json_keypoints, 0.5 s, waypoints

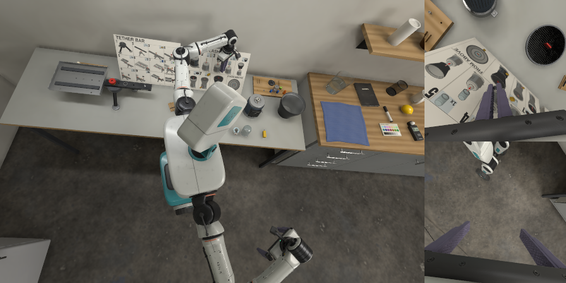R 330 -429 253, 0 0 -100, 90 43 0, 128. L 377 626 188, 0 0 -100, -81 -59 0, 8. Base. Camera -26 -221 1218, 19 31 -93, 97 -23 12
{"right": {"points": [330.6, -429.3, 373.1, 263.5, -461.1, 253.2, 397.2, -397.6, 252.9]}, "left": {"points": [377.8, 625.1, 308.1, 366.0, 617.3, 188.1, 388.9, 634.0, 188.1]}, "base": [0.0, 0.0, 0.000]}

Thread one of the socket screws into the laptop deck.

{"right": {"points": [329.3, -430.0, 373.1, 262.6, -461.7, 253.0, 396.3, -398.2, 253.2]}, "left": {"points": [376.7, 624.2, 309.2, 368.5, 618.8, 189.1, 384.6, 630.6, 189.2]}, "base": [-147.9, -13.7, 0.184]}
